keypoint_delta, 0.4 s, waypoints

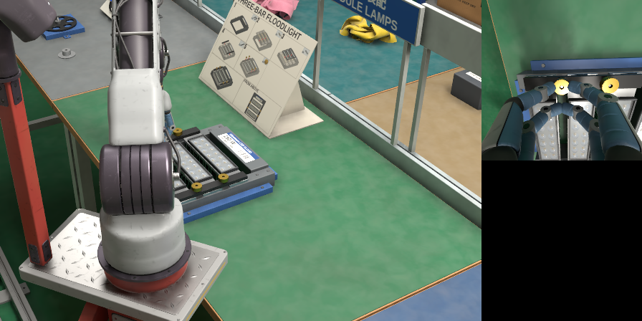R -224 1053 1652, 0 100 0, 86 0 51, 17, tips 18 -16 146, 18 17 146, -18 5 141, -18 -5 142. Base. Camera 1128, 0 56 83, 100 0 0

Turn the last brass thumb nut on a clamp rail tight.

R493499498510500515490500485t501530483i499457473m500472481r500529480 B500500500
